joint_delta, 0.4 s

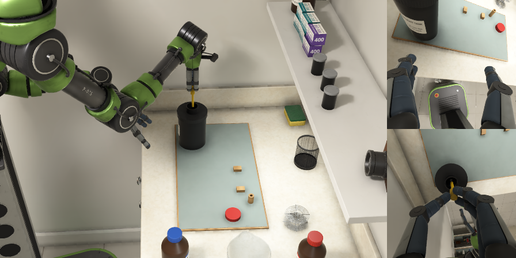R joints -32 30 81 23 -80 143, 571 135 263, 0 -4 -100, -32 -95 4, 4, tips 0 -10 145, 12 11 147, -12 13 146. L joints -4 -29 114 61 -67 52, 384 81 141, 58 -27 -76, -23 -96 16, 126, tips 0 75 145, 12 -74 147, -12 -74 147. Torso joints 822. Base. Camera 104 -1242 1304, 25 72 -65, 95 -32 1

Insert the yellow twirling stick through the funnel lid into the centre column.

R497487433500572471496t500506498i500495498m500495498 Lt500500500i500499500m500500500 B500500500
